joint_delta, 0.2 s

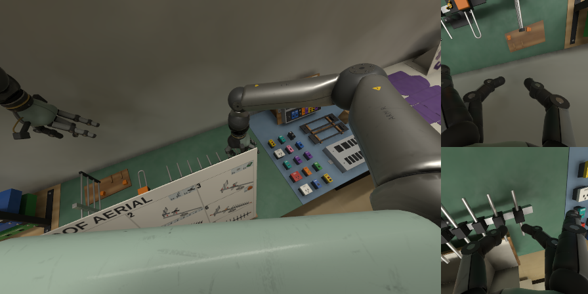R joints 83 21 -110 92 -72 -8 -118, 493 -111 181, -1 -8 -100, 17 -98 8, 23, tips 0 -21 144, 23 90 139, 0 20 146, -23 87 140. L joints 127 69 -132 93 -81 11 23, 493 509 382, 4 0 -100, -4 100 0, 33, tips 0 26 145, 23 -102 129, 0 -24 146, -23 -103 129. Torso joints 936. Base. Camera 124 -2 847, 52 -4 -85, -7 -100 0

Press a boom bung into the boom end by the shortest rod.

R527536493504503537639503t500499501i500507494m500501500r500512492 L500551472497542472289499t500500500i500501500m500501500r500501501 T501 B500500500
